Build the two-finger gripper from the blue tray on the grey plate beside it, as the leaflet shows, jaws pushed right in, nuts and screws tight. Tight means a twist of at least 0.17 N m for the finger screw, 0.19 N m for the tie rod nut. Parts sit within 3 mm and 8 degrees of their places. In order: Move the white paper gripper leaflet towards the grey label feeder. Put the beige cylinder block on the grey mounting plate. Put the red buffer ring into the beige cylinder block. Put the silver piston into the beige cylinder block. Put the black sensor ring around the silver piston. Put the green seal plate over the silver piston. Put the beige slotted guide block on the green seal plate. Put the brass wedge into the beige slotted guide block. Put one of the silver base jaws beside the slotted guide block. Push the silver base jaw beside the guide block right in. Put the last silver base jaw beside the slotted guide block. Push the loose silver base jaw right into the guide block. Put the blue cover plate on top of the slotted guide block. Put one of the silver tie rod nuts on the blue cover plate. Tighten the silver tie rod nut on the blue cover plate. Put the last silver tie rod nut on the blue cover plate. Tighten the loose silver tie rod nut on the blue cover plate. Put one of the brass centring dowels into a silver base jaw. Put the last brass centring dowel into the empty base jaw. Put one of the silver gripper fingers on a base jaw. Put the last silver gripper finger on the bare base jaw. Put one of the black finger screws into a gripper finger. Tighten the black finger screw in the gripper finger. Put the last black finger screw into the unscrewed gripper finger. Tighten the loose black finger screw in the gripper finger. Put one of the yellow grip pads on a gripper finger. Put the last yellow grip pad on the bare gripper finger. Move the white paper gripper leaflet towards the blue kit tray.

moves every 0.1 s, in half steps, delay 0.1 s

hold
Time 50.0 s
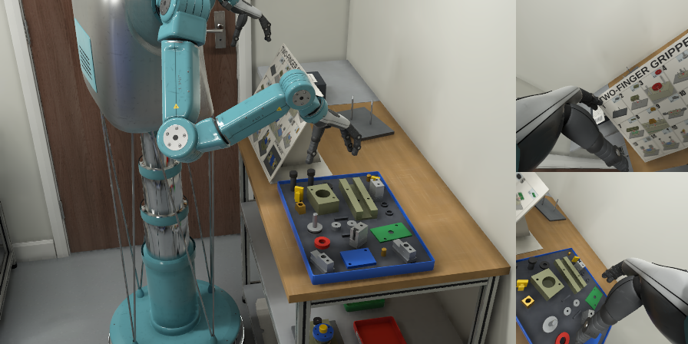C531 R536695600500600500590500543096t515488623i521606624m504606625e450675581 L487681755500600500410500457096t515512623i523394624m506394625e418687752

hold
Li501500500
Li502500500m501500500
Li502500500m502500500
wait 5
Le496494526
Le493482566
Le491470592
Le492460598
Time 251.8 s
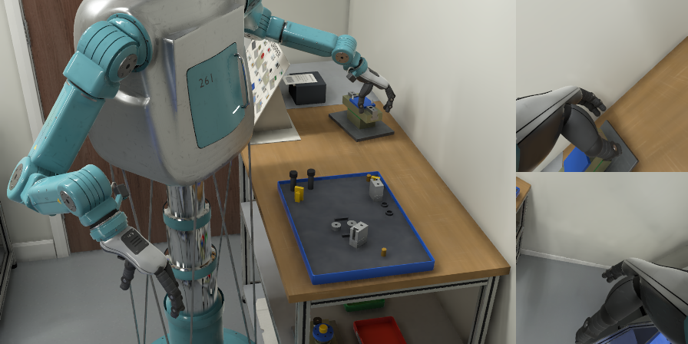C531 R445695476500600500586500449096t515488623i521606624m504606625e382675536 L582725718500600502401500484065t515494624i524414625m506414625e489657727

L500510376498524502500
L496510377500522502500
L491508378500522500500
L485510377498522500500
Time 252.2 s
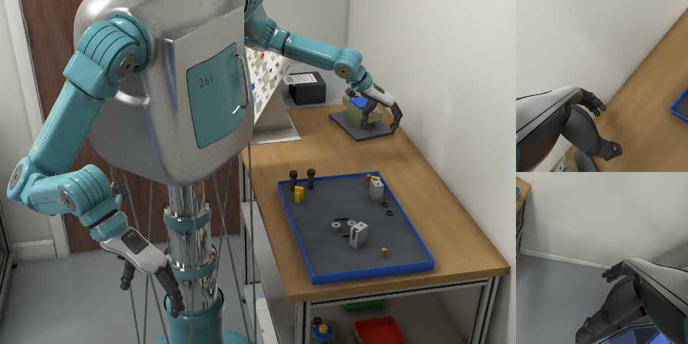C531 R445695476500600500586500449096t515488623i521606624m504606625e382675536 L582727688500600502400500502065t515494624i524414625m506414625e493665720

L481510378498524500500
L477510379498524500500
L475510379498524500500
L470512380500522502500
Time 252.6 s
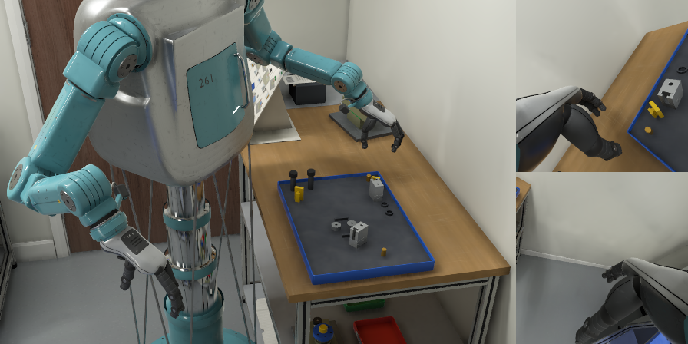C531 R445695476500600500586500449096t515488623i521606624m504606625e382675536 L577729663501600501402500519065t515494624i524414625m506414625e496672712

L466512381500522500500
L462512383498522500500
L457512384498522500500
L455512387498522502500
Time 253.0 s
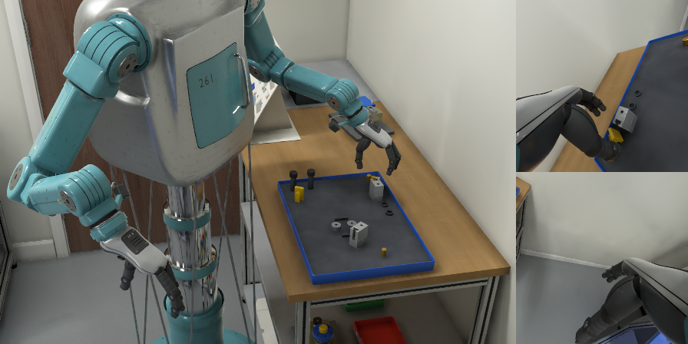C531 R445695476500600500586500449096t515488623i521606624m504606625e382675536 L571731641501600501406500533065t515494624i524414625m506414625e498678703

L452514389498522502500e507524444
L448514388500522500500
L446514392500522500500
L446512400498520500500
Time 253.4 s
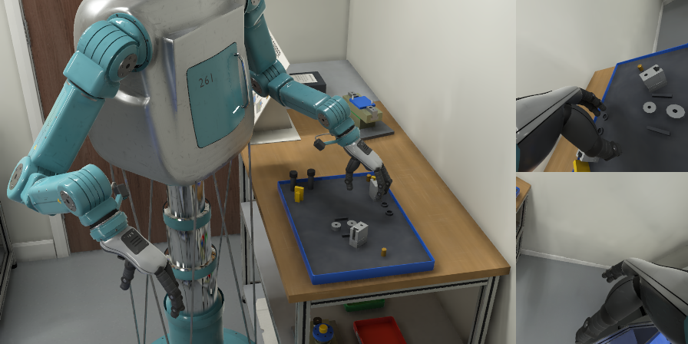C531 R445695476500600500586500449096t515488623i521606624m504606625e382675536 L560734617500600501412500548065t515494624i524414625m506414625e498684691

L458516421498516500500
L473524452500510502500
L488522477500506502500
hold
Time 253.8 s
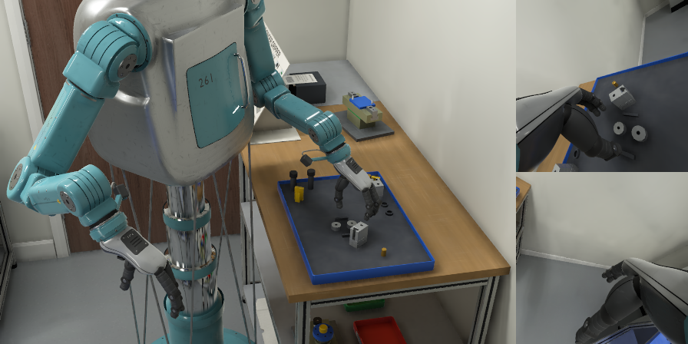C531 R445695476500600500586500449096t515488623i521606624m504606625e382675536 L553739602500600501418500557065t515494624i524414625m506414625e497688680

hold
hold
hold
L496520499t500493500i499506500m500506500
L494536499t500488500i499512500m500511500
